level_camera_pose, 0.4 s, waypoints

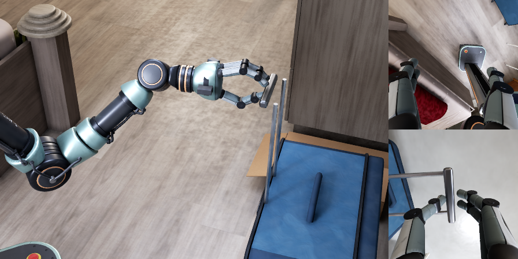R 141 661 1026, 98 0 -19, 0 -100 0, 20, tips 0 -23 147, 12 15 146, -12 15 146. L -466 551 1479, 0 100 0, 41 0 -91, 126, tips 0 75 145, 12 -74 147, -12 -74 147. Camera 1706, 0 60 80, 100 0 0
R535665506598500481500400500020t500500500i500500500m500500500 L383638620500600500541500409126t500500500i500500500m500500500

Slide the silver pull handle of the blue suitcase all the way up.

R530666508599501488501400500071t500474498i500531500m500531500
